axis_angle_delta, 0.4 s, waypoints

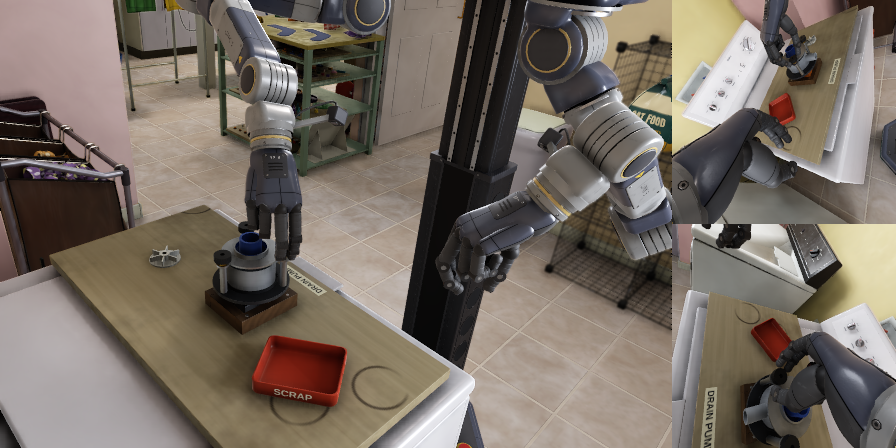R 474 41 146, 0 0 -100, 55 83 0, 28, tips 15 25 124, 24 68 125, 6 69 125, -10 39 64, -21 38 58. L 366 296 172, 0 0 -100, -71 70 0, 27, tips 15 -26 124, 24 -68 125, 6 -68 125, -10 -40 66, -21 -39 59. Base. Camera 913 550 567, -64 -59 -49, -71 70 7

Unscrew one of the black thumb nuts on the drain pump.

right position: 0.1 0.0 -0.2; rotation: 0.00 0.01 -1.00 36.9; gripper: 2.8; thumb: 0.0 0.0 0.0; index: 0.0 0.0 0.0; middle: 0.0 0.0 0.0; ring: 0.0 0.1 0.1; little: 0.0 0.1 0.2
left position: 0.0 -0.1 0.0; gripper: 2.8; thumb: 0.0 0.0 0.0; index: 0.0 -0.1 0.0; middle: 0.1 -0.1 0.0; ring: 0.0 0.0 0.0; little: 0.0 0.0 0.0
base: 0.0 0.0 0.0
